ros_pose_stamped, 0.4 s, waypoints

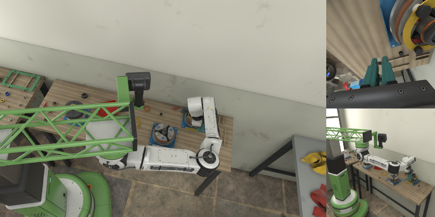R 808 212 99, 33 -16 -93, 47 88 1, 12. Base. Camera 374 -378 1313, 16 52 -84, 98 -15 10
pose: {position: {x: 0.8083, y: 0.2118, z: 0.0990}, orientation: {x: 0.237, y: 0.953, z: -0.040, w: 0.182}}
gripper: {position: 0.0125}
base: {forward: 0.0000, left: 0.0000, turn_left: 0.000}

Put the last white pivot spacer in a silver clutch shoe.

pose: {position: {x: 0.6648, y: 0.2022, z: 0.1137}, orientation: {x: 0.283, y: 0.941, z: -0.051, w: 0.176}}
gripper: {position: 0.0088}
base: {forward: -0.0002, left: 0.0000, turn_left: 0.000}
